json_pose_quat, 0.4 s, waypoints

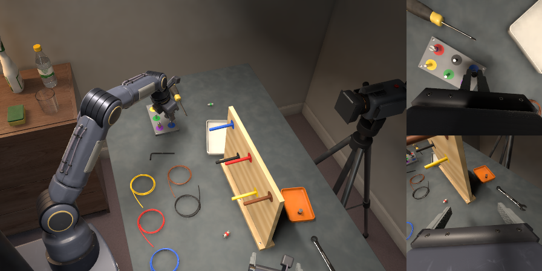R 590 -175 154, 46 64 -62, 81 -58 0, 110. L 521 541 66, 24 9 -97, 38 -93 0, 13. Base. Camera 244 -472 1123, 26 61 -75, 93 -37 2
{"right": {"position": [0.590, -0.175, 0.154], "rotation": [0.200, -0.800, -0.410, -0.390], "gripper": 0.110}, "left": {"position": [0.521, 0.541, 0.066], "rotation": [0.024, -0.973, -0.190, -0.127], "gripper": 0.013}, "base": [0.000, 0.000, 0.000]}

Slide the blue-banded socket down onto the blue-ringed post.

{"left": {"position": [0.521, 0.542, 0.060], "gripper": 0.000}}
